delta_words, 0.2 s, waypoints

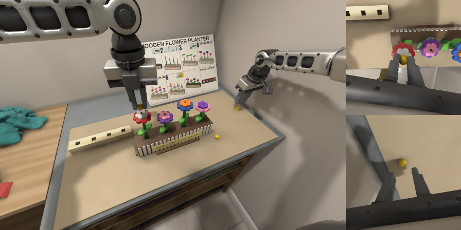R 322 399 516, -6 99 14, -93 0 -38, 34. L -94 248 301, 0 100 0, 99 0 13, 17. Base. Head -13 44. Camera 1285, 0 69 72, 100 0 0

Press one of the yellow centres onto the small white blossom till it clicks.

R right 0 L right 1 down 8 near 5 tipaway 0 close 17 B500500500 E500500
